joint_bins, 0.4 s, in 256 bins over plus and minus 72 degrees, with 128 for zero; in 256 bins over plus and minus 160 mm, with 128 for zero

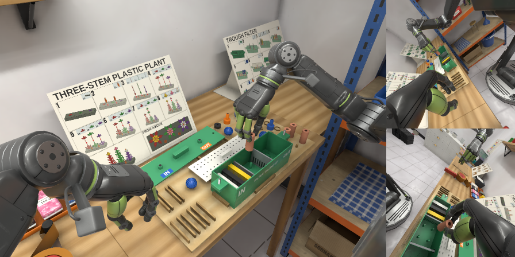R joints 42 43 -23 105 89 -98 -42, 428 -206 167, -2 0 -100, 9 100 0, 15, tips 15 31 124, 24 62 125, 6 60 125, -10 42 56, -22 42 51. L joints 87 64 -82 113 116 -68 -44, 389 184 201, -1 0 -100, -1 100 0, 20, tips 15 -30 124, 24 -64 126, 6 -65 126, -10 -40 66, -21 -39 60. Torso joints 458. Base. Camera 110 300 614, 59 -54 -60, -67 -74 0

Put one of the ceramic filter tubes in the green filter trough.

124 125 124 124 125 131 116 1 128 128 128 128 128 128 128 128 128 128 128 128 128 128 128 128 128 128 128 128 128 128 52 128 128 128 128 128 128 128 128 128 128 128 128 128 128 128 128 128 128 128
